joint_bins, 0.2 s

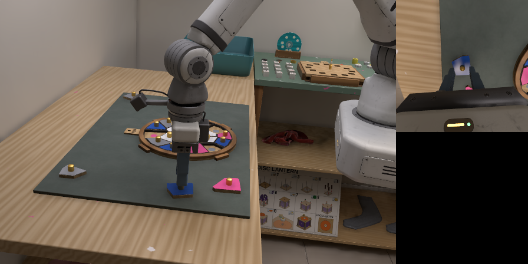R joints -44 43 96 0 41 24, 472 396 49, 0 0 -100, 33 -94 0, 32. Torso joints 511. Camera 269 1085 447, 23 -89 -39, -96 -28 7

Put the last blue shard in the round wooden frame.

128 130 128 128 126 128 75 128
